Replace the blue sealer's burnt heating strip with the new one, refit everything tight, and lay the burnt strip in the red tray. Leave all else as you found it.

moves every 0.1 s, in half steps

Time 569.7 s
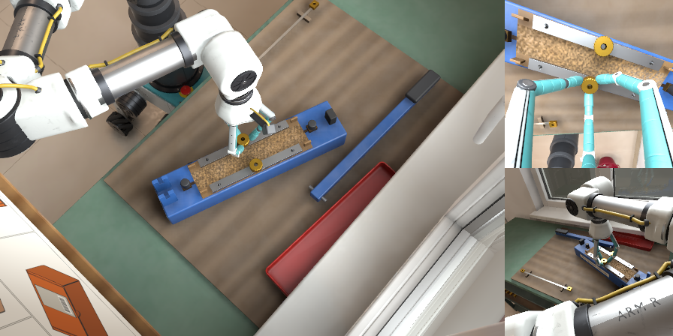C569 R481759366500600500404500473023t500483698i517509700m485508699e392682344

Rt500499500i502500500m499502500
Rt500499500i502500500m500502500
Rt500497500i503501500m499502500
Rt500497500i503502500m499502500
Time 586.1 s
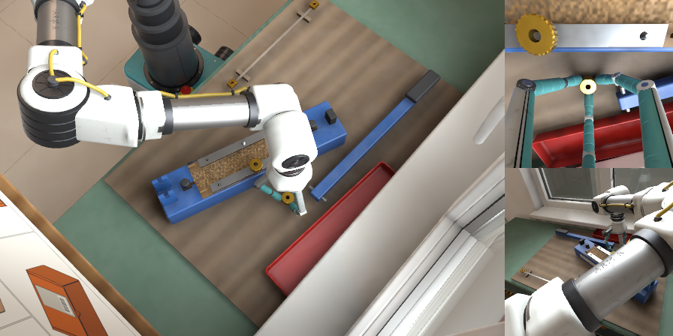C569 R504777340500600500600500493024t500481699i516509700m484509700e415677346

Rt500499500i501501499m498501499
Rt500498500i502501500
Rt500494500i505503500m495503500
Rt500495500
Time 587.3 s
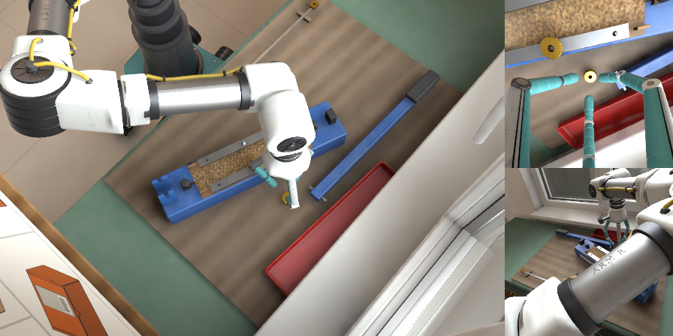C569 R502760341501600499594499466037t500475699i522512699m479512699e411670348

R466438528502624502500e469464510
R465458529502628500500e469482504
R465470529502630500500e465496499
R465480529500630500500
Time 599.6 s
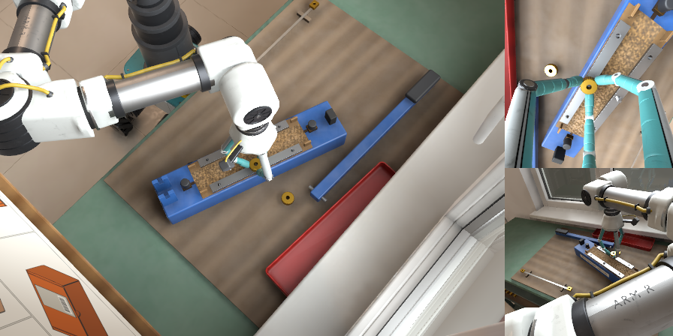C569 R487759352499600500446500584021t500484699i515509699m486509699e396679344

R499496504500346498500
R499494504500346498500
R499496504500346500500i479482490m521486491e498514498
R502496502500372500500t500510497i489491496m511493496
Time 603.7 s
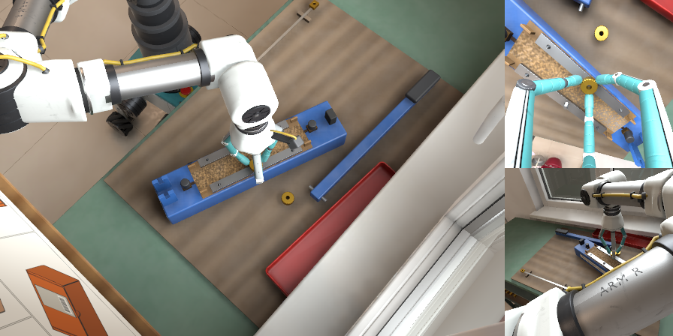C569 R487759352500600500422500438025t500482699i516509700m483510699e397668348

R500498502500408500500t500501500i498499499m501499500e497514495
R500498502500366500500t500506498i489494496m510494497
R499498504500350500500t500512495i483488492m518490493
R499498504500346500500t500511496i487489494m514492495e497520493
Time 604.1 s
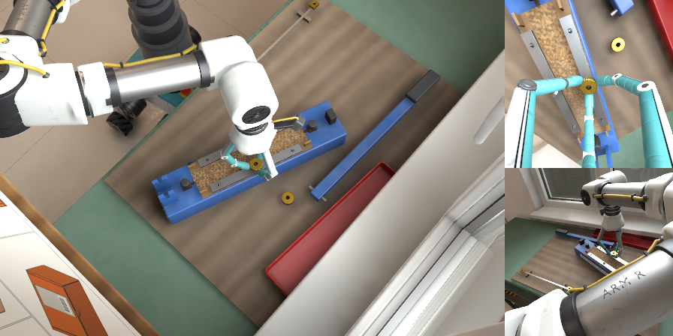C569 R487759352500600500472500404022t500483699i513510699m485509699e397670347

R499496504500346500500t500512496i486487494m515491494
R499496504500346500500t500514496i484486493m517490494e499514496
R499496504500346500500t500516495i482484492m519488492
R499496504500346500500t500518494i479483490m522487491e497516495
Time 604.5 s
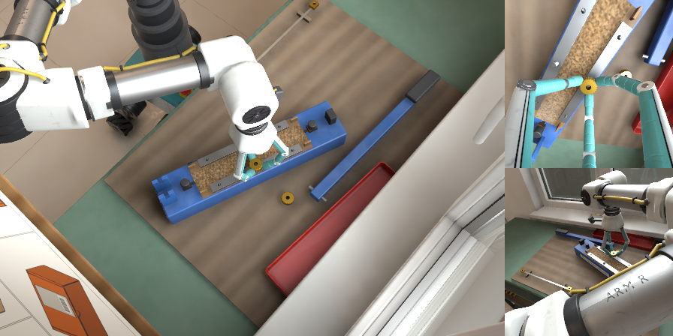C569 R488759352500600500557500418021t500483698i513510699m485509699e397673346

R500496502500346500500i480482490
R500496502500346500500e501514496
R500496502500346500500
R500496502500344500500e496510497
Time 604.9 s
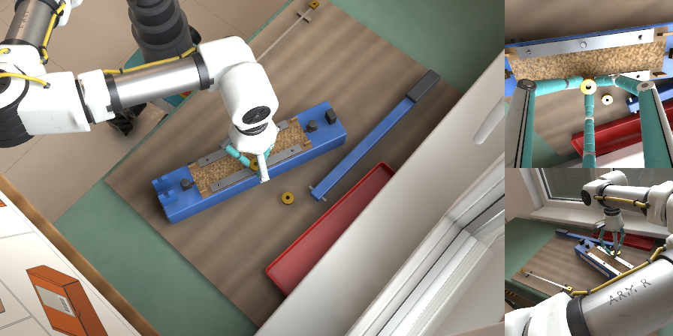C569 R487759352500600500600500492020t500483698i514509699m486509699e396675345

R500496502500344500500
R499496504498346500500
R500496502498346500500e501516496
R500496502500346500500
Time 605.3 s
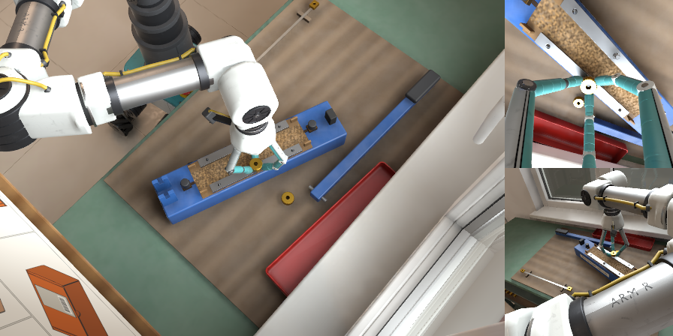C569 R487759352500600500569500573020t500483698i514509699m486509699e396677345

R500496502500346500500i480482490m520487491e500508498
R500496502500346500500
R500496502498344500500
R500496502498344500500e498512498
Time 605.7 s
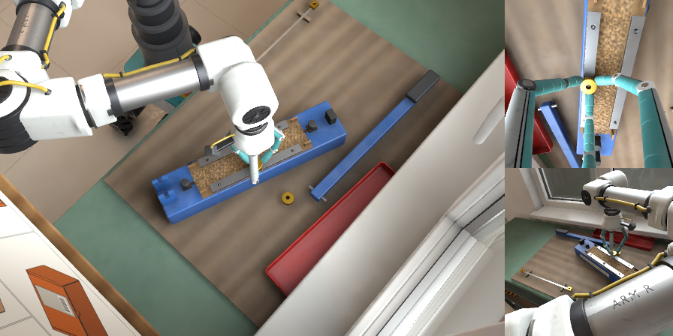C569 R487759352500600500487500599020t500483698i514509699m486509699e396679344

R500496502500344500500i480481490m519486491
R502496502500346500500e500508498
R502496502500346500500
R502496502500346500500e500510498
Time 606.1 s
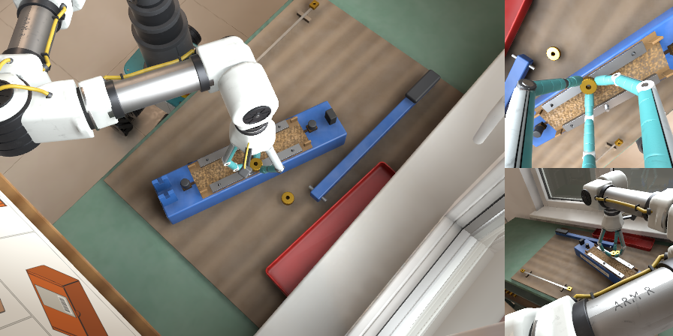C569 R487759352500600500415500552020t500483698i514508699m486509699e396680344

R502496502500354500500t500513496i485486493m514489494
R502496502500394500500t500505498i495495498m505496498
Rt500499500i501500500m500501500
Rt500499500i501500500m499501500
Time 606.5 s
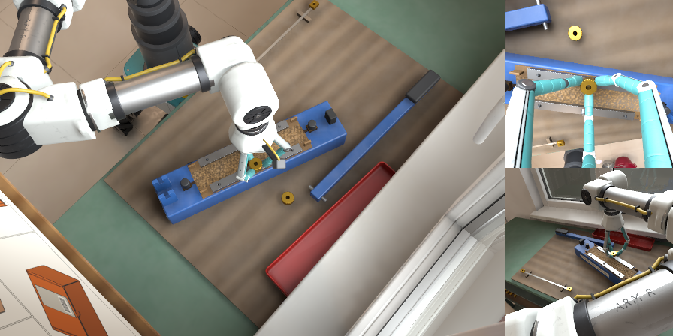C569 R487759352499600500401499489023t500482698i514510699m485509699e396682344

Rt500498500i502500500m499501500
Rt500498500i502500500m499501500
Rt500497500i503500500m498501500
Rt500498500
Ri503501500m498501500
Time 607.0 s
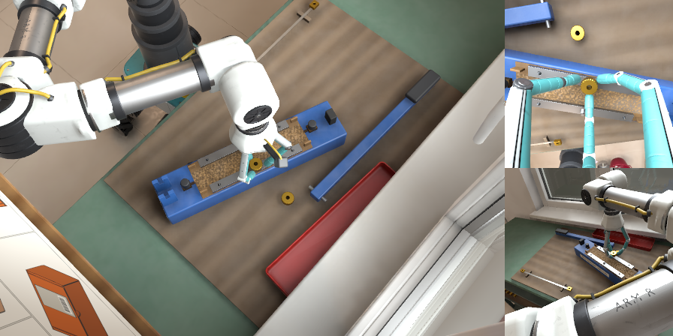C569 R487759352500600500401500487030t500478699i518511699m482511699e396682344

R499498504500526500500t500499500m498501500e498496500
R499498504500572500500t500498501i502501500
R499496504498616500500m498500500
R499498504498642500500
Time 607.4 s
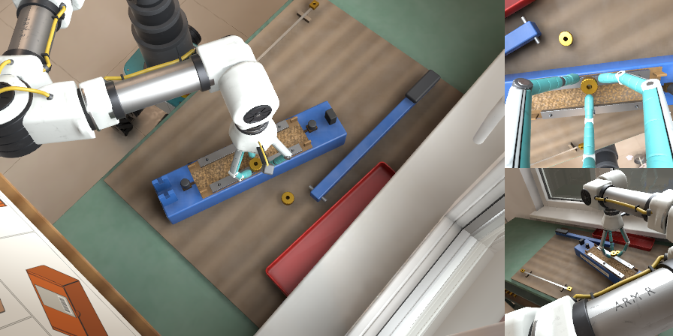C569 R487759352500600500404500528034t500476699i521512699m480512699e396681344

R499498504500652500500
R499498504500654500500
R500496502500654500500
R500496502498654500500
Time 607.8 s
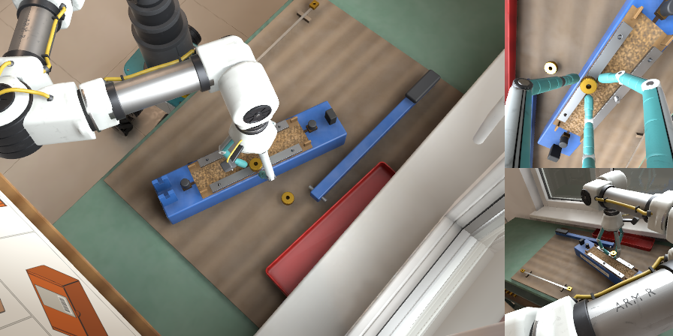C569 R487759352500600500461500592035t500476700i521512699m479512699e396682344

R500496502498654500500
R499498504500656500500
R499498504500656500500
R500498502500654500500
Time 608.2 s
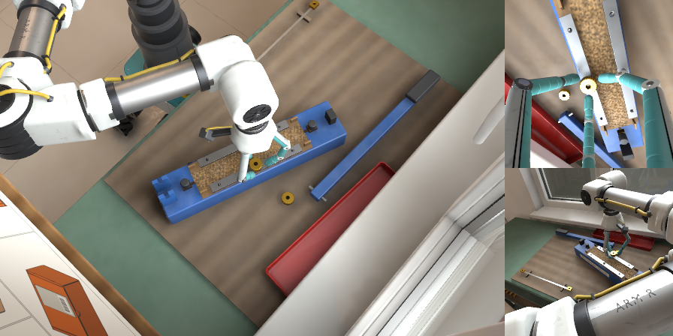C569 R487759352500600500547500588035t500476700i521512699m479512699e396682343

R500498502500654500500
R500498502500654500500
R500498502500654500500
R500496502500654500500
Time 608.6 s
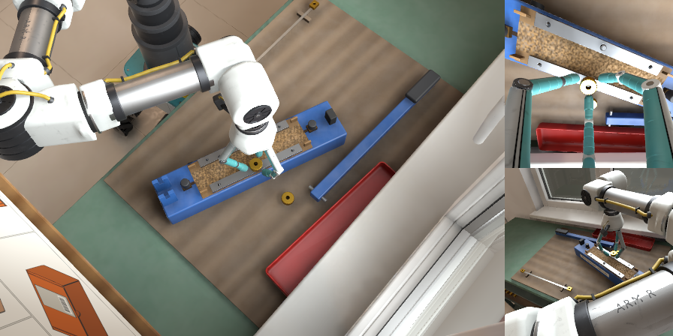C569 R487759352500600500598500519035t500476700i521512699m479512699e396683343

R500496502500654500500
R499496504500654500500
R499498504500654500500
R499498504498654500500
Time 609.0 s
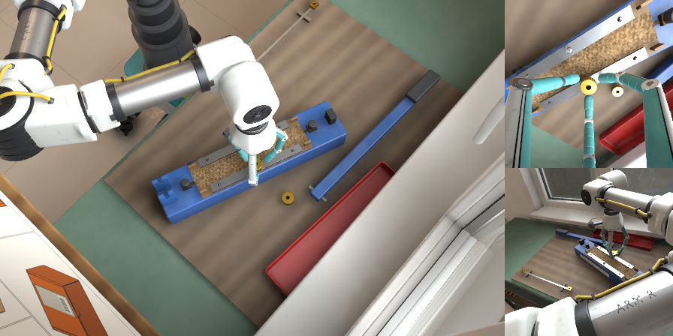C569 R487759352500600500577500436035t500476700i521512699m479512699e396683343

R500498502498656500500e505406524
R500498502500656500500
R498494500500660500500e501406525
R496490499498666500500
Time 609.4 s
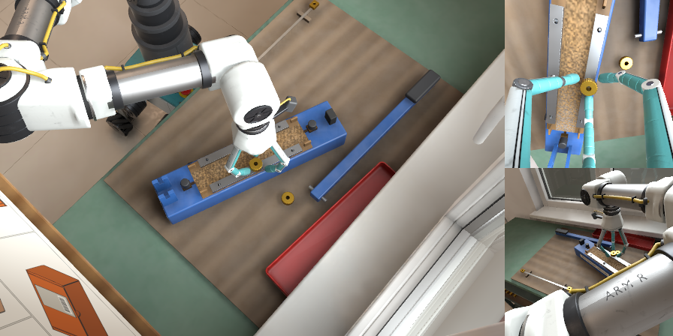C569 R488759352500600500499500400035t500476700i521512699m479512699e397672346

R496496501498658500500t500505500i496498500m504498500
R500498502498654500500e499488504
R500498502500628500500t500505500i496498500m504498500
R499496504500582500500t500505500i496498500m504498500
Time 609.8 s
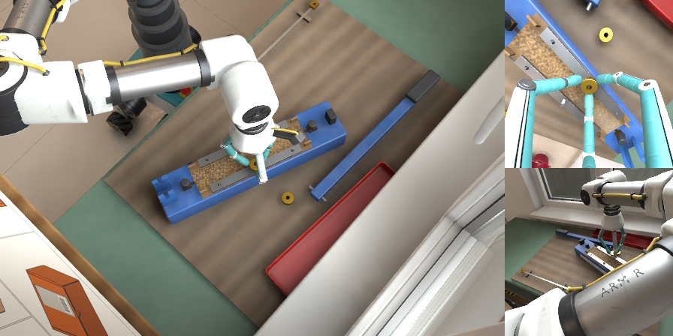C569 R487759352500600500426500433026t500481700i517510699m483510699e397669347

R499496504500510500500t500505500i496498500m504498500e500500500
R500498502500438500500t500501500i499500500m500499500e498506498
R500498502500384500500t500507497i491494496m509494496
R500498502500356500500t500514494i482488492m519490492e497520493
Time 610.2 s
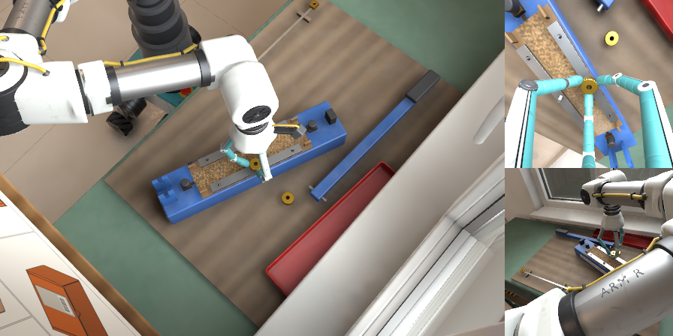C569 R487759352500600500452500412022t500483699i515510699m484509699e397669347

R499498504500348500500t500517494i481486492m521489492
R499496504500346500500t500518493i480484491m522488491e495516495
R499496504500346500500t500519493i479484490m523488490
R500496502500346500500i479483491m523488491e499514496
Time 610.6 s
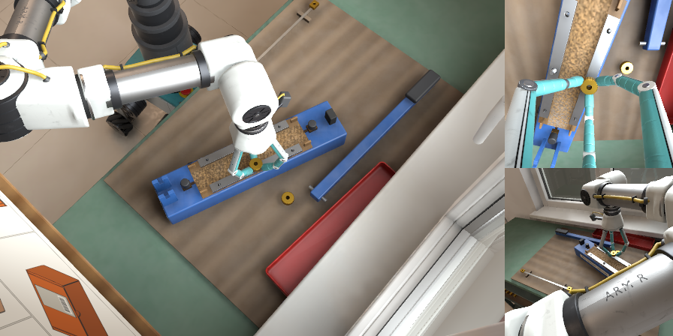C569 R487759352500600500537500407021t500484698i514510699m485509699e397672346

R500496502500346500500
R500496502500344500500e497516495
R501496504500344500500
R501496504500344500500e501514496
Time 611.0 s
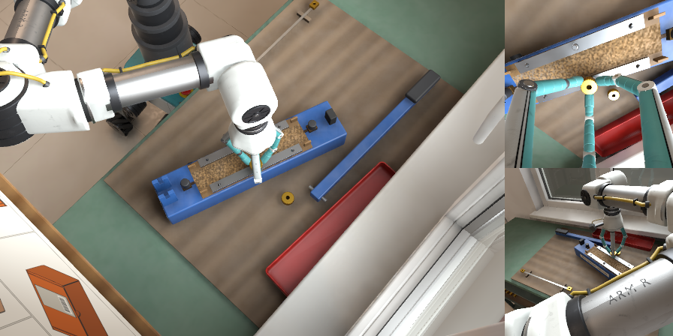C569 R487759352500600500596500471021t500484699i514510699m485509699e396674345

R501496504500346500500i480482490
R501496504500346500500e496510497
R499496504500346500500
R499496504500346500500
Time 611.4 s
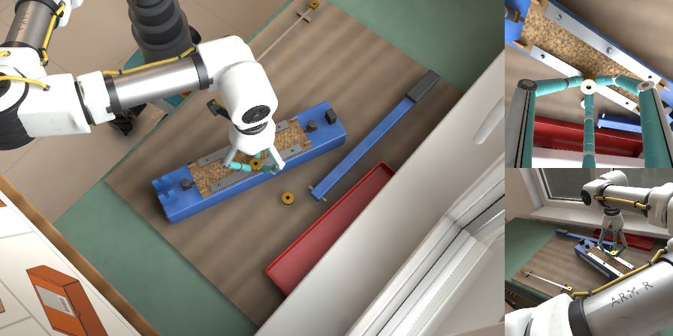C569 R487759352500600500583500556021t500483699i514509699m486509699e396676345

R499496504500346500500e501516496
R499496504500344500500
R499496504500344500500e500508498
R499496504498344500500
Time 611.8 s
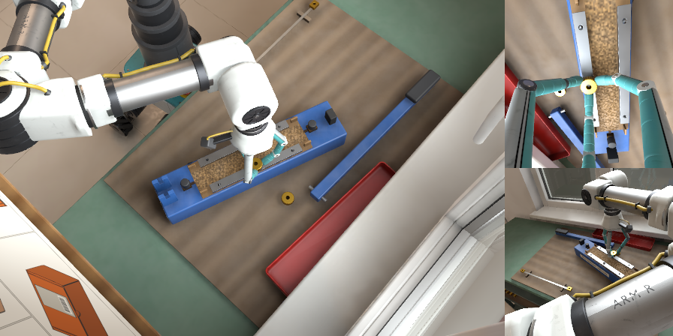C569 R487759352500600501509499600021t500483699i514509699m486509699e396678344

R499496504498346500500
R499496504498346500500e500510498
R499496504500346500500
R499496504500346500500
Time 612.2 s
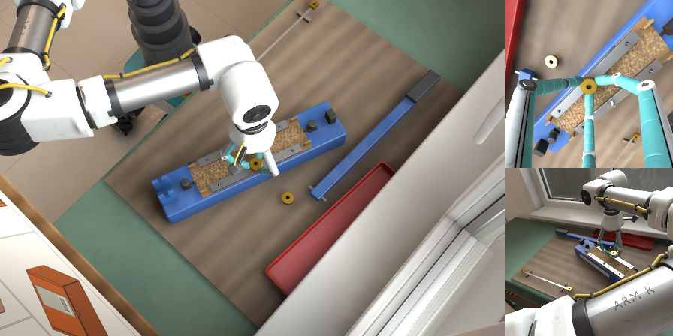C569 R487759352500600500428500570020t500483699i515508699m487509698e396679344

R500496502500346500500e498512498
R500496502498346500500t500519494i479483490m520487492
R500496502498372500500t500510497i489491496m510493496
R500496502500418500500t500499500i500500501m501500500
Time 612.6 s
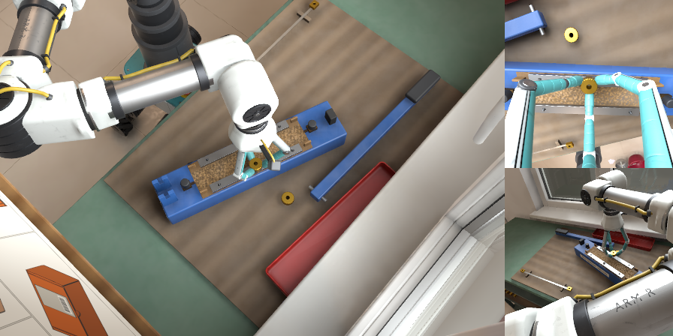C569 R487758352500600500400500496021t500483699i515509699m486509699e396681344

Ri501500500m500501500
Rt500498500i502500500m499501500
Ri502500499m499501499
Rt500498500i502500500m499501500
Rt500497500i503501500m498502500
Rm498501500
